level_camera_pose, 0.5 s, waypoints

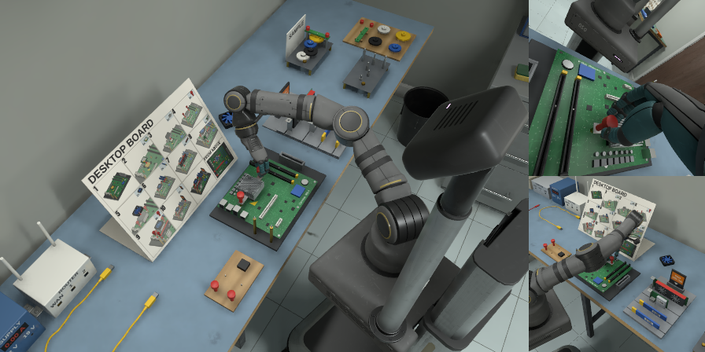R -16 1082 855, 0 100 0, 43 0 -90, 17, tips 12 24 105, 20 54 106, 5 53 106. Base. Camera 1157, 0 79 61, 100 0 0
R496770464500600500543500410017t500500500i500500500m500500500 B500500500

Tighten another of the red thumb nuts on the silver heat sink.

R496770464500600500477500403000t501512497i499492498m500492497
